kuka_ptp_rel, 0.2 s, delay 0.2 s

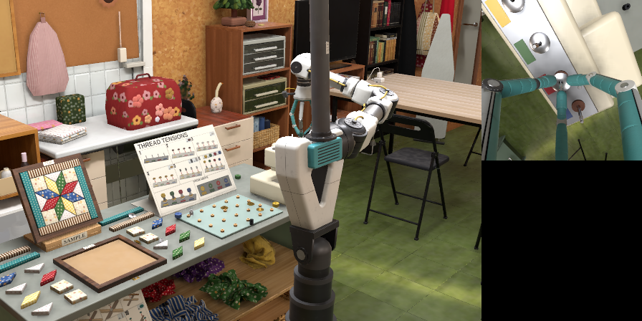R joints 116 79 -93 97 96 -107 79, 501 -561 1026, 0 0 -100, 51 -86 0, 16, tips 0 -15 198, 13 7 199, -12 7 199. Torso joints 289. Base. Camera -973 1345 1717, 65 -68 -32, -72 -69 1

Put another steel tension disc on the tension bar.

PTP_REL {A1 -0.41, A2 0.15, A3 -0.05, A4 0.13, A5 -0.16, A6 0.44, A7 -0.06}
GRIP(1.4)
